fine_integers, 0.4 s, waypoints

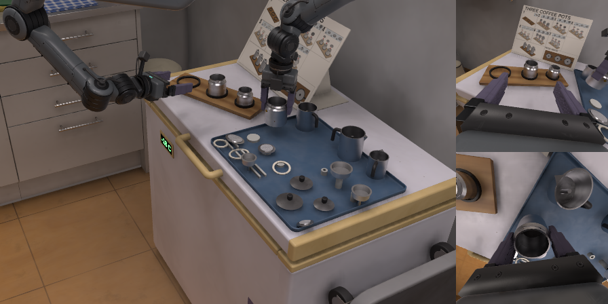R 251 -294 93, 0 1 -100, -5 -100 -1, 67. L 264 21 119, 84 -50 -23, -51 -86 0, 94. Base. Camera -1231 -519 951, 80 20 -57, 26 -97 3
25107,-29424,9329,-31335,798,-18,6721,26391,2053,11945,21523,-5841,17103,9400,0,0,0

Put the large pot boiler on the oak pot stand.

28997,-22740,13045,-30208,8658,-14,5590,26423,2082,11953,21555,-5837,17085,9400,-1,-2,1
